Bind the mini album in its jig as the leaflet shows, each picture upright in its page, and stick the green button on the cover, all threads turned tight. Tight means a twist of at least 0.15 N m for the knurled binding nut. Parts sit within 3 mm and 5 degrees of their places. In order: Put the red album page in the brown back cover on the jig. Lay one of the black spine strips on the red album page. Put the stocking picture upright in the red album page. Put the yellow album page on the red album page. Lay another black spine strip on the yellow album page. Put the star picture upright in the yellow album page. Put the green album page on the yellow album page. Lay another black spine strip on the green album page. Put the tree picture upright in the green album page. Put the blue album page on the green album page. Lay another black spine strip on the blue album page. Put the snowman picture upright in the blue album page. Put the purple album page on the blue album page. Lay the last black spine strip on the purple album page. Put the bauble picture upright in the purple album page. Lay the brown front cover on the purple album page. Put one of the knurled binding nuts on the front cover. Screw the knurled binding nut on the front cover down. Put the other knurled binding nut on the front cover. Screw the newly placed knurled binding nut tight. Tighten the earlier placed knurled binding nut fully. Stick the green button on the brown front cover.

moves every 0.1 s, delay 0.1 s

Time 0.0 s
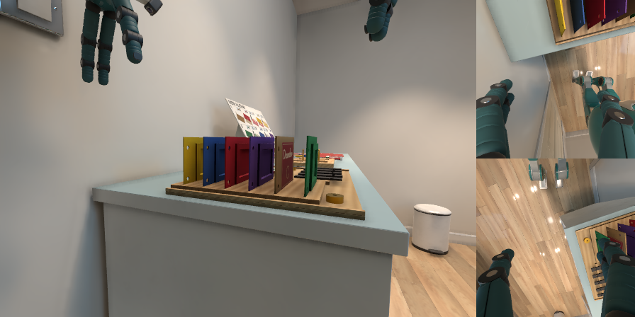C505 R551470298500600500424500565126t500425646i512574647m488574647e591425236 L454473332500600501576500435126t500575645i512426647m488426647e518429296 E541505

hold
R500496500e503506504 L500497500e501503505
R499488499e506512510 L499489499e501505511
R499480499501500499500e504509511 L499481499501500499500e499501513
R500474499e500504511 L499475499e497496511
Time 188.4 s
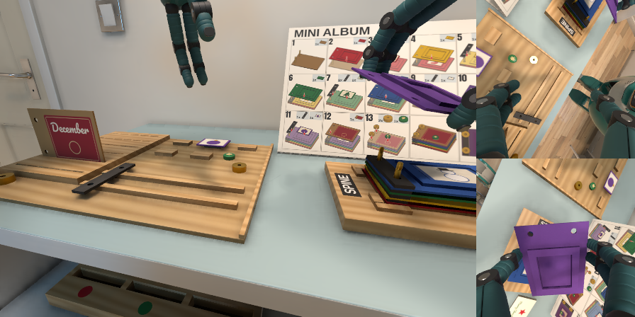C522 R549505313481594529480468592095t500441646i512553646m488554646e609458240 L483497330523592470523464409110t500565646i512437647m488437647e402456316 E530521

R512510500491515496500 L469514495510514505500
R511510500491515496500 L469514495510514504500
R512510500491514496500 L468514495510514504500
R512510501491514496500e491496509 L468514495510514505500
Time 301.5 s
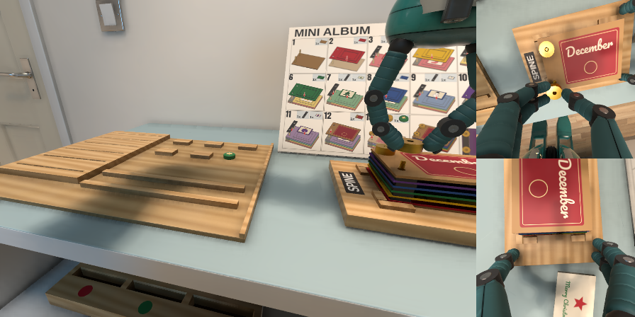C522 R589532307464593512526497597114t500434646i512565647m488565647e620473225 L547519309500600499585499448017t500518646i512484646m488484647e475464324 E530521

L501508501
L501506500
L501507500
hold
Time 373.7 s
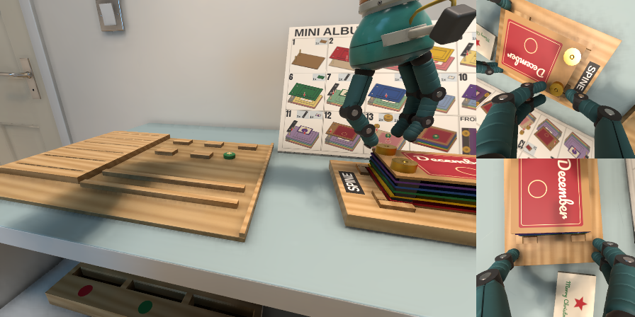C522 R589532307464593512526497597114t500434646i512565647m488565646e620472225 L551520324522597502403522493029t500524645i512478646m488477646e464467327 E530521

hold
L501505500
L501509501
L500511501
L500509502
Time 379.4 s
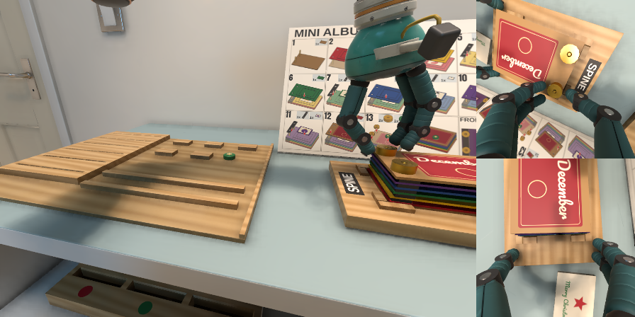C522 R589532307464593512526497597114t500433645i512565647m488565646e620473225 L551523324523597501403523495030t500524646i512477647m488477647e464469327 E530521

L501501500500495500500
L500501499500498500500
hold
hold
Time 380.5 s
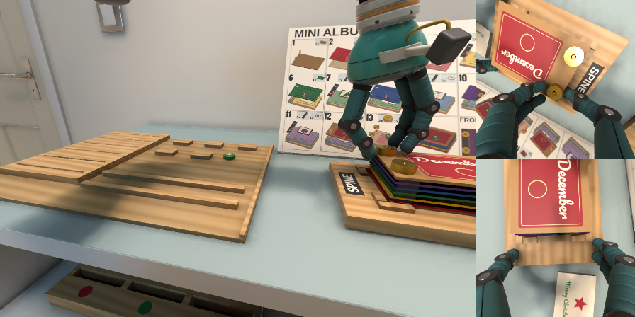C522 R589532307464593512526497597114t500434645i512565647m488565646e620473225 L551525324523597502403523490030t500524646i512477647m488477647e464469327 E530521

hold
Rm500500501
Rt500503502
Lt500495500i500505500m500505500
L500501501i500506500m500506500
Rt500503501 Lt500494500i500506500m500506500
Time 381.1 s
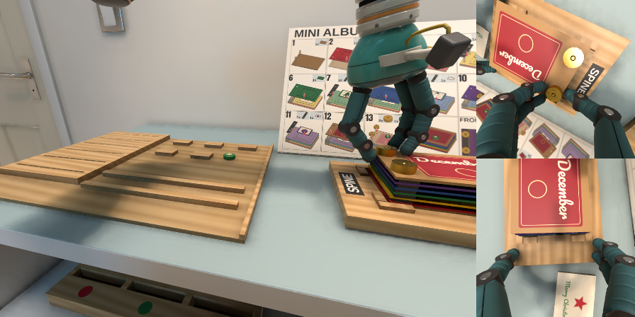C522 R589532307464593512526497597114t500434646i512565647m488565647e620473225 L551525324523597502403523490025t500522646i512479647m488479647e464469327 E530521

L500502500t500494499i500507499m500506499
Lt500493499i500508499m500506499
Rt500503500m500499500 Lt500493499m500507499
Rm500499499 Li500508499
Lt500492499i500508499m500508499
Lt500491499i500509499
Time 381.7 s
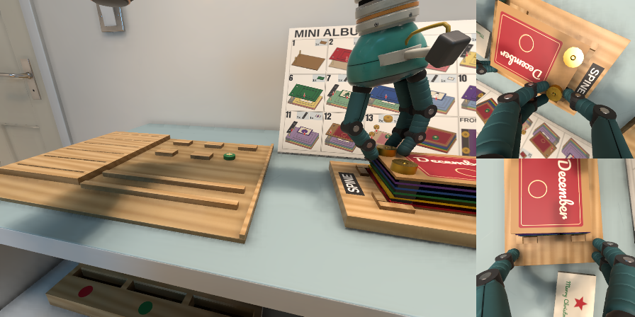C522 R589532307464593512526497597113t500434645i512565647m488565646e620473225 L551525324523597502403523491021t500520647i512482648m488482648e464469327 E530521

Li500509498m500509498
Lt500489498i500510498m500510498
Lt500488498i500511498
Lm500511498
Lt500487497i500512497m500512497
Rt500502501 Lt500486497i500513497
Lt500485497m500513497
Li500514497
Lt500488496i500510497m500509497
Lt500479492i500517494m500516494
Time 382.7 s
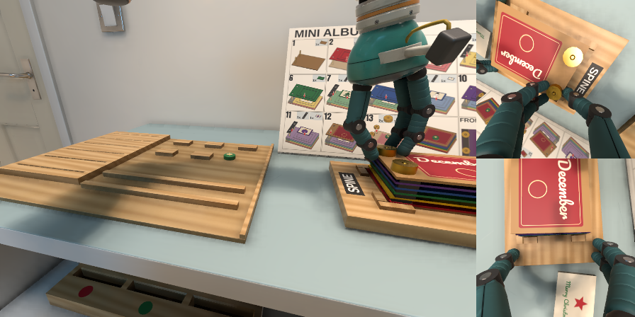C521 R585527308464593512526497597113t500434646i512565647m488565646e616468227 L547519326523597503403523490021t500520650i512482650m488482650e460464328 E530521

Lt500471487i500523491m500522491
Rt500502500 Lt500466483i500527488m500527488
hold
hold
Rm500500501 L501505500m500526489
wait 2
L501505500500500501500t500467484
Rt500502501 L501505500500506501500
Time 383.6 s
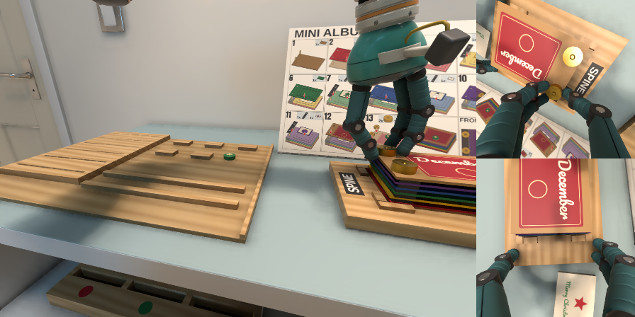C521 R585527308465593512526497597114t500434645i512565647m488565647e616468227 L547520326523597503403523491020t500519649i512482650m488483650e460464329 E530521

L501505500500512501500
L501505500500516500500
L501505500500517500500
Rm500501500 L501505500500517501500
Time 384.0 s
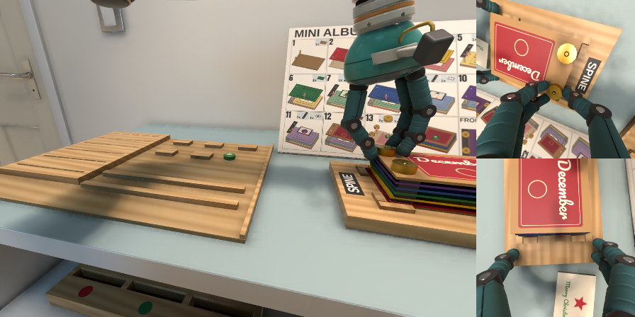C521 R585527308465593512526497597114t500434645i512565647m488565647e616468227 L547519326523597498403523510018t500518649i512481650m488485649e460465328 E530521

L500505499500517501500
L500505499500511500500
hold
hold
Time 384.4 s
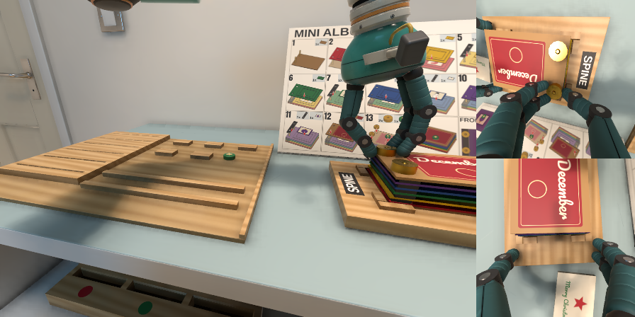C522 R589532307465593512526497597114t500433645i512565647m488566647e620473225 L551524325523597494406523524018t500518649i512481650m488485649e464470327 E530521

L500502498500502501500t500469485m500523490
Rm500499499 L500500498t500477489i500521491m500516492
L500499498t500493495i500507495m500503496
Rt500503501 Lt500505497i500498497m500493498
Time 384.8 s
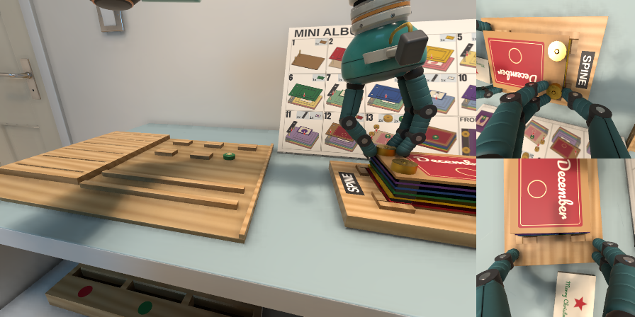C522 R589532307464593512526497597114t500433645i512565647m488565646e620473225 L551524325521597494406522525018t500518648i512481650m488485648e464470327 E530521

L501499498500499500500t500506497i500497497m500493498
L501499499500496500500t500505499
Rm500500501 L500500500500492500500
L500501500500489501500
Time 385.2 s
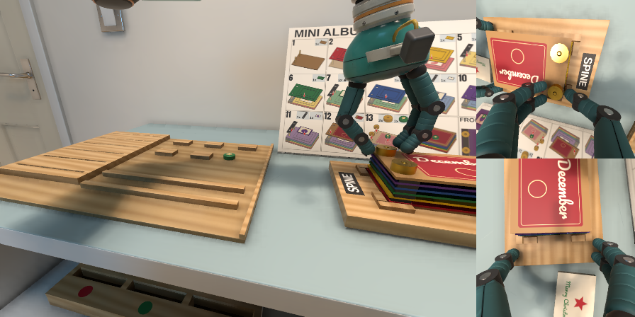C522 R589532307464593512526497597114t500434646i512565647m488565646e620473225 L551524324522597496404522519028t500523645i512478647m488478646e464470327 E530521

L500501500500487501500
L501501499500485501500e502495500
L500501500499486501500
L500501500499488501500
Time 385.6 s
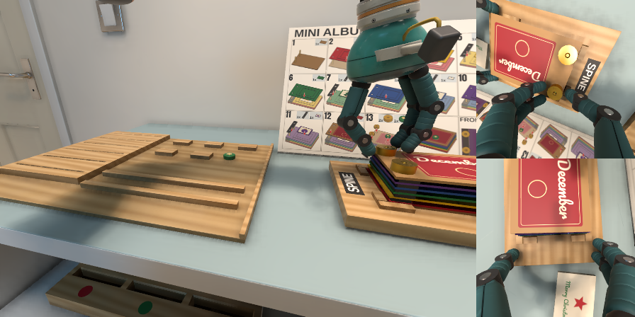C522 R589532307464593512526497597114t500434646i512565647m488565647e620473225 L551524324521598500402521499029t500523646i512478647m488478646e465468327 E530521

L501502500500491501500
L501503500500495501500
L500503500500498500500
hold
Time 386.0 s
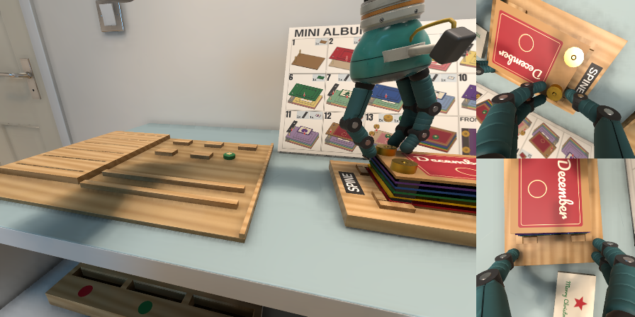C522 R589532307464593512526497597114t500434646i512565647m488565647e620473225 L551525324520598502403520490029t500523646i512478647m488478646e466468327 E530521

L500501500
hold
Lt500496500i500504500m500503500
Lt500495500i500505500m500504500
Rm500500499 Lt500495500i500505500m500504500
Lt500495500i500505500m500504500
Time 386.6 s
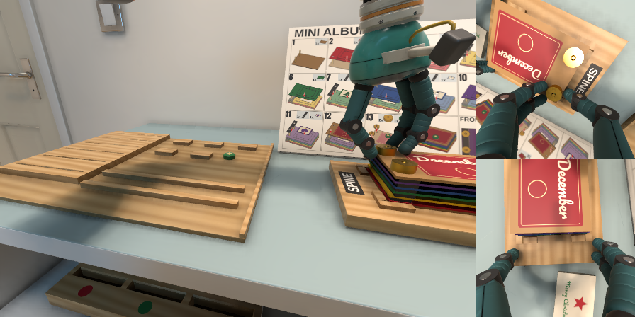C522 R589532307465593512526497597114t500434646i512565647m488565647e620473225 L551525324520598502403520490022t500520646i512481647m488480646e465468327 E530521

Lt500494500i500505500m500504500
Li500506500m500505500
Rm500500501 Lt500493499i500507499m500506500
Lt500492499i500508499
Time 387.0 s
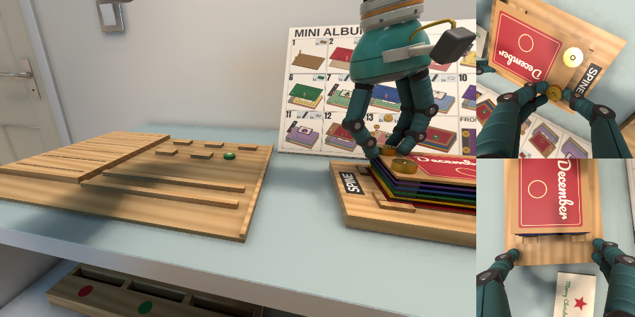C522 R589532307464593512526497597114t500434646i512565647m488565646e620473225 L551524324520598502403520490021t500519647i512482648m488481648e466468327 E530521

Lt500491498i500509498m500508499
Lt500490498i500510498
Lt500490498i500511498m500509498
Lt500495498i500506498m500505498
Lt500486494i500514495m500513495
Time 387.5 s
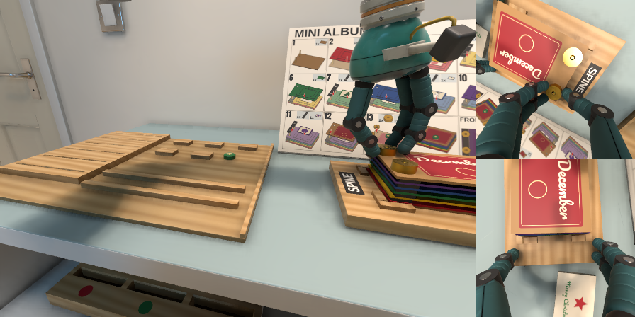C521 R585527308464593512526497597114t500434646i512565647m488565647e616468227 L547519326520598502403520490020t500519647i512482649m488482648e462463328 E530521

Lt500491498i500511497m500509498
Lm500510498
hold
Lt500489498i500512497m500511498
hold
Rm500499500 Lt500488497i500513497m500512497
Lt500487497m500513497
Li500514497
Lt500486497m500513497
Lt500484494i500514495m500513495
Lt500475489i500522491m500521491
Lt500467483i500528487m500528488
Lt500465482i500529486m500529487
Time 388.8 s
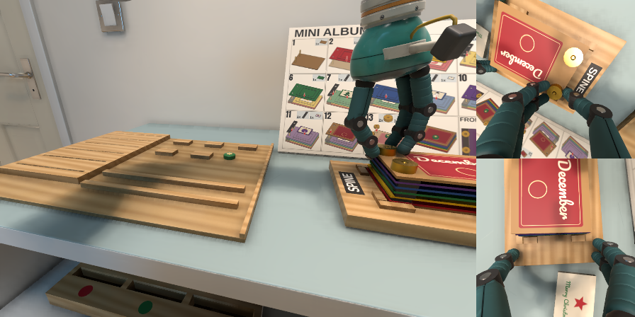C522 R589532307464593512526497597114t500434646i512565647m488565647e620473225 L551524324520598502403520490019t500519649i512483650m488483650e466468327 E530521

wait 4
Lt500466483
hold
L501504500500501500500
L501504500500506500500
L500504501500512499500
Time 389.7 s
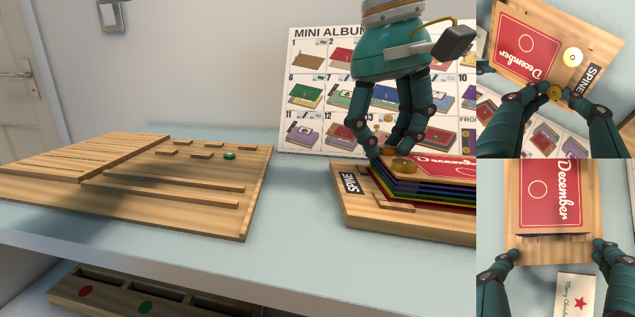C522 R589532307465593512526497597114t500434646i512565647m488565647e620473225 L551524324519598502402519492019t500519648i512483650m488483650e466468327 E530521

L500504501500515499500
L501504501500516500500
L501503500500516500500
Rt500502500m500500499 L501503500501516500500
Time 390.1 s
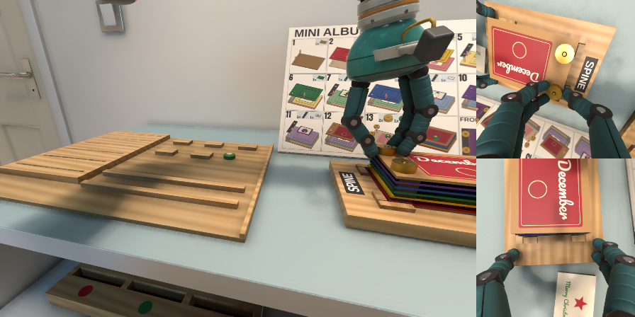C522 R589532307464593512526497597114t500434646i512565647m488565647e620473225 L551524324519598497403520515018t500518648i512482650m488484649e466469327 E530521

L500503500501516500500
L500503500500515500500
Rm500500501 L500503499500510500500i500530487m500526488
Rm500500501
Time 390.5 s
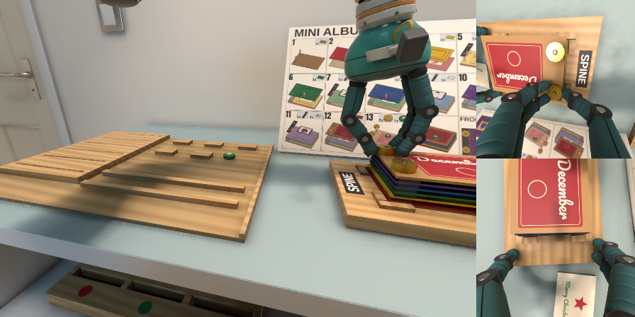C522 R589532307464593512526497597114t500433645i512565647m488565646e620473225 L551524324519598493407520531017t500517648i512483650m488485649e466469326 E530521

hold
Rt500503501
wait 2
L500503499500508500500
L500503499500514500500
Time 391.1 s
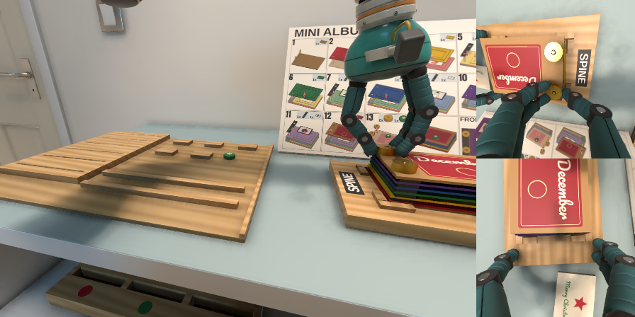C522 R589532307465593512526497597114t500433645i512565647m488565647e620473225 L551524324518598493408520534016t500517648i512483650m488485649e467470326 E530521

Rt500503502 L500503499500517500500
L500503499500517500500e503499499
L500503499500511500500
hold
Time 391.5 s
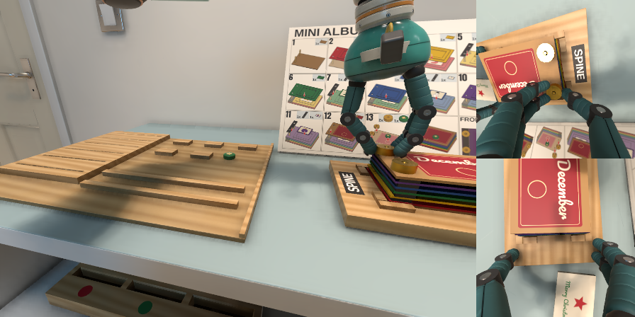C522 R589532307464593512526497597114t500433646i512565647m488565647e620472225 L551524325517598490416520551017t500517648i512483650m488485649e468469326 E530521

hold
L500501498t500468484i500529487
Rt500503500 L500499498t500476488i500521490m500519491
Lt500493495i500506495m500504496
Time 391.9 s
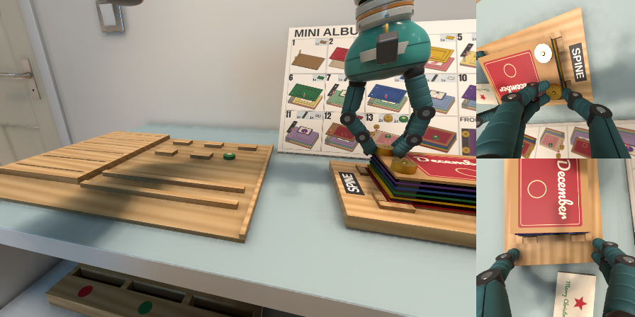C522 R589532307464593512526497597114t500434646i512565647m488565647e620473225 L551524325516598489418519554017t500517648i512483650m488484649e468469326 E530521

Lt500505497i500496496m500494497
L500499499499500499500t500506498i500495497m500494498
L500499499499498499500
L500500499500494500500
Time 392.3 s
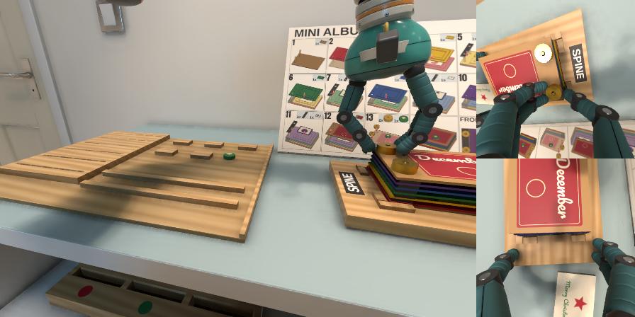C522 R589532307465593512526497596114t500434645i512565647m488565647e620473225 L551523324517598489418520553025t500521645i512479646m488480647e468469326 E530521

L500501500500490500500m500498500
L501501501500487500500
L500501501500486500500
L500501500500486500500
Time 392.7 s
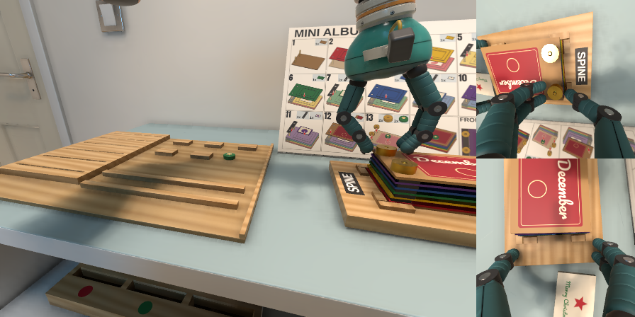C522 R589532307465593512526497597114t500434645i512565647m488565647e620473225 L551524324519598493409520537029t500523645i512478646m488478647e467469326 E530521

L500501500499486500500
L500501499499486500500
L500501499500485500500
L500501500500485500500
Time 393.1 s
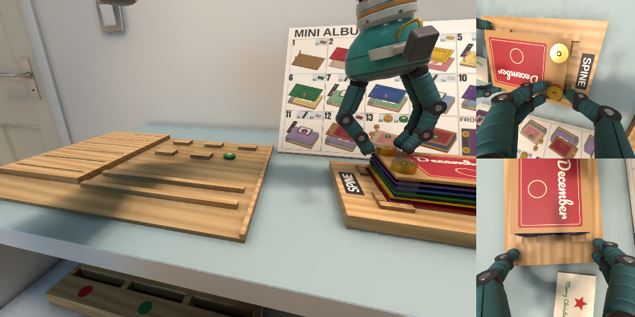C522 R589532306465593512526497597114t500434645i512565647m488565647e620473225 L551524324520598497403520516029t500523645i512478646m488478647e466469326 E530521

L501501500500486500500
L501501500499487500500e500496500
L500501500500489500500
L500501500500493500500
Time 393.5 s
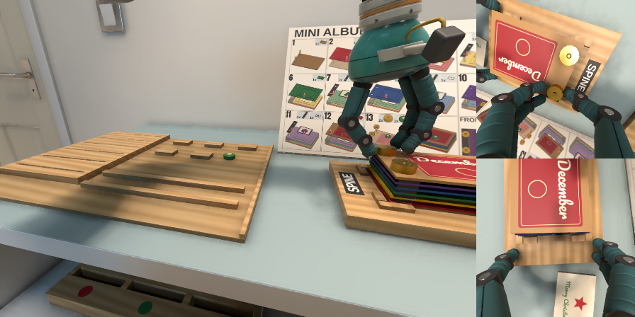C522 R589532307465593512526497597114t500434645i512565647m488565647e620473225 L551524324520598501402520497029t500523645i512477646m488478647e465468327 E530521

L500503500500496500500
hold
hold
hold
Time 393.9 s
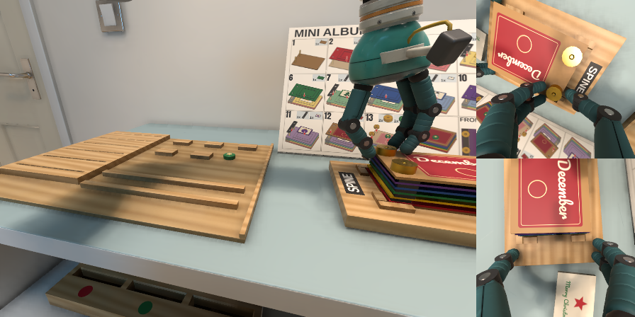C522 R589532307465593512526497597114t500434645i512565647m488565647e620473225 L551525324520598502402520493029t500523645i512477646m488478647e465468327 E530521

Lt500496500i500504500m500505500
hold
Lt500496500i500504500m500505500
Lt500496500i500504500m500505500
Rm500499500 Lt500496500i500504500m500501500
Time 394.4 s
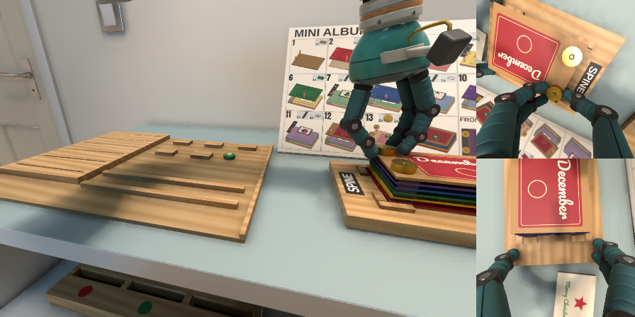C522 R589532307465593512526497597114t500434645i512565647m488565647e620473225 L551525324520598502402520493020t500519645i512482646m488482647e465468327 E530521

Rt500504502 Lt500495500i500504500
Lt500495500i500505500
Lt500499500i500506500
Lt500501500
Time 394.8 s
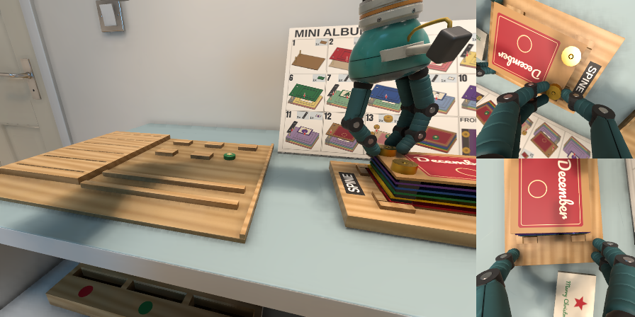C521 R585527308464593512526497597113t500434646i512565647m488564647e616468227 L547519326520598502402520493017t500516646i512483647m488482647e462463328 E530521

Rm500501500 Lt500494498i500504498m500505498
Rt500503500 Lt500485495i500509496m500512496
Rt500502500 Lt500477490i500516493m500518493
Lt500494500i500506500m500506500
hold
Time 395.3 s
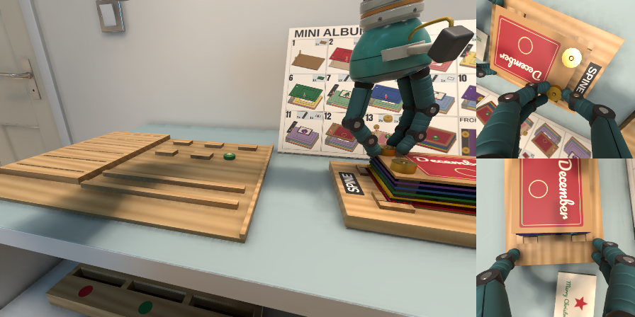C522 R589532307464593512526497597113t500434646i512565647m488565647e620473225 L551524324520598502402520494018t500517646i512484647m488481647e465468327 E530521

hold
Lt500492499i500509499m500508499
Rt500502500 Lt500491498i500510498m500509498
Lt500490498
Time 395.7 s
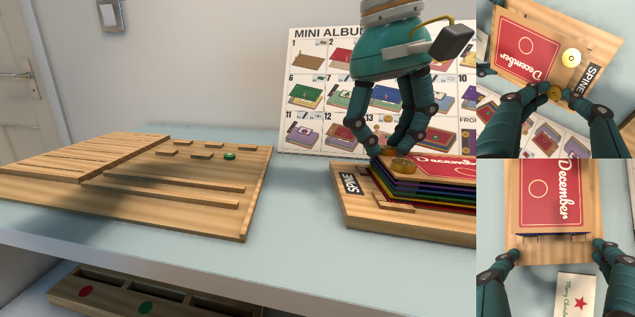C521 R585527308464593512526497597113t500434646i512565647m488565647e616468227 L547519326520598502402520493018t500518648i512484649m488481648e462463328 E530521

Rt500501500 L500505501500503501500t500489498i500511498m500510498
Rm500499500 L500507502500509501500t500493497i500506497m500505498
L501508503500513501500t500486493i500511495m500510496
Rt500501501 L501507503500514501500t500478489i500517492m500517494
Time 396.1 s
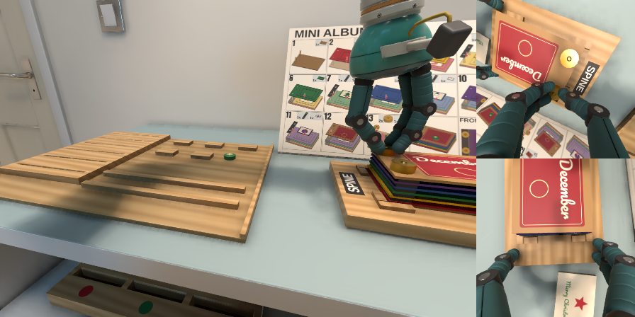C521 R585527308465593512526497597113t500434645i512565647m488565647e616468227 L547518326520598500402520502006t500512646i512492647m488486646e462463328 E530521

L501507502500515501500t500475487i500519491m500519493
L501507502500515500500t500477488
L502507502500512500500
Lm500520491
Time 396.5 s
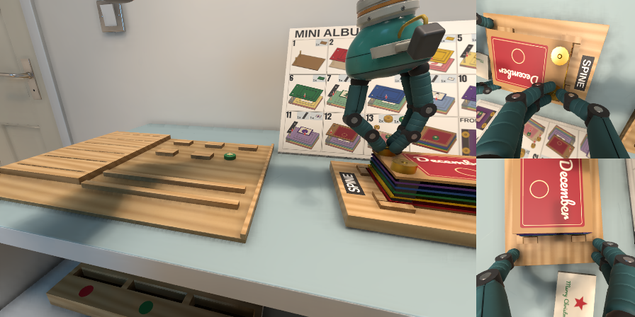C521 R585527308465593512526497597113t500434646i512565647m488565647e616468227 L547518326520598496404521520003t500509645i512492647m488486647e462464328 E530521

hold
hold
L502503501t500482490i500517491m500518492
L503500501t500495497i500504496m500508496
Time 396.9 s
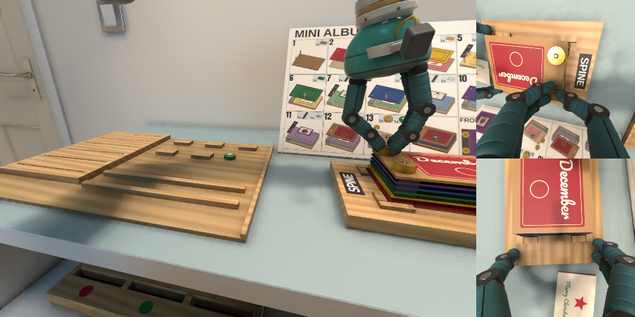C521 R585527309465593512526497597113t500434646i512565647m488565647e616468227 L547518326520598495405520525002t500508644i512492647m488486647e462464328 E530521

L503500501t500510501i500491499m500496499
Lt500515502i500485500m500492499
Rm500501500 L502500501500499500500t500517503i500483501m500490500
L501501501500496500500t500514501i500490500m500494500
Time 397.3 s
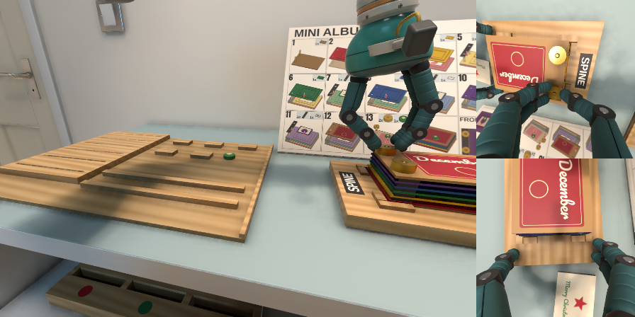C522 R589532307464593512526497597114t500433646i512565647m488565647e620473225 L551523324519598495405520525024t500521645i512480647m488480646e466468326 E530521

L501500501500492500500t500505500i500497500
L500501500500489500500t500499500
L500502499500486500500
L500502500500485500500
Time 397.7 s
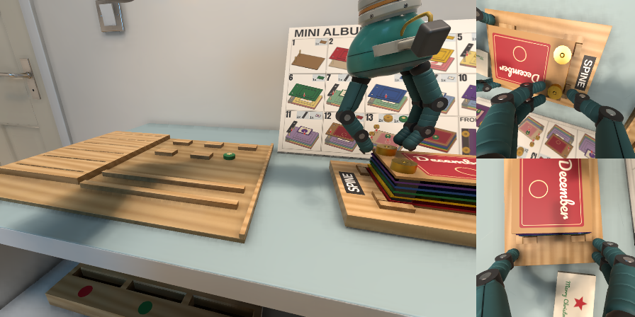C522 R589532307465593512526497597114t500433646i512565647m488566647e620473225 L551523324520598498402520509031t500525646i512477647m488477646e466468326 E530521

L500502500499486501500e501496500
L500502500499487501500
Rt500502500 L501504500500491500500
Rm500499500 L500506500500496500500
